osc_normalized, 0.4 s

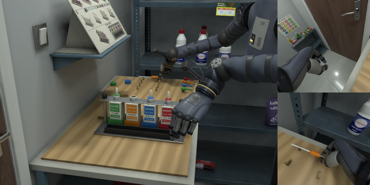R 431 -649 35, 37 -10 -92, -25 -97 0, 0, tips 15 36 125, 16 55 125, 7 44 68, -10 41 59, -21 41 54. L 500 410 203, 24 -5 -97, -69 -71 -14, 0, tips 15 -37 124, 17 -57 126, 6 -44 74, -10 -40 66, -21 -39 60. Base. Camera 628 1144 610, -3 -94 -35, -100 4 -1

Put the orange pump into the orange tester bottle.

[-0.004, -0.001, 0.022, 0.009, 0.039, -0.001, 1.00, 0.000, 0.000, 0.000, 0.000, 0.000, 0.000, 0.000, 0.000, 0.000, 0.000, 0.000, 0.000, 0.000, 0.000, 0.000, 0.000, 0.000, 0.000, 0.000, 0.000, 0.000, 1.00, 0.000, 0.000, 0.000, 0.000, 0.000, 0.000, 0.000, 0.000, 0.000, 0.000, 0.000, 0.000, 0.000, 0.000, 0.000, 0.000, 0.000, 0.000]
